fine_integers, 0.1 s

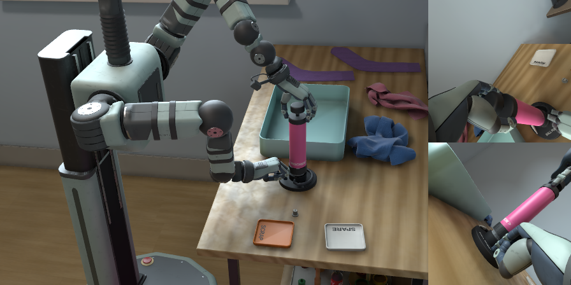R 470 106 19, 55 32 -77, 67 37 64, 0, tips 18 37 67, 14 40 104, 5 36 63, -8 34 56. L 502 128 222, -1 0 -100, -100 2 1, 49, tips 13 -12 104, 18 -72 106, 3 -75 105, -10 -76 102. Base. Camera 831 -1401 1158, -30 79 -54, 95 31 -7
47049,10583,1894,13555,23059,8383,0,1751,3698,6738,1443,3976,10410,503,3646,6283,-797,3409,5591,50220,12797,22235,21922,-22401,-94,4897,1333,-1193,10440,1794,-7172,10629,345,-7529,10540,-1017,-7557,10220,0,0,0

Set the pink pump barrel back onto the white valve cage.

47075,10401,1168,13520,23138,8180,0,1759,3708,6723,1443,3376,10210,501,3645,6274,-795,3409,5581,50462,12981,21975,26674,-16422,-74,4778,1233,-1193,10440,1694,-7472,10529,345,-7329,10540,-1017,-7357,10220,2,-2,-5
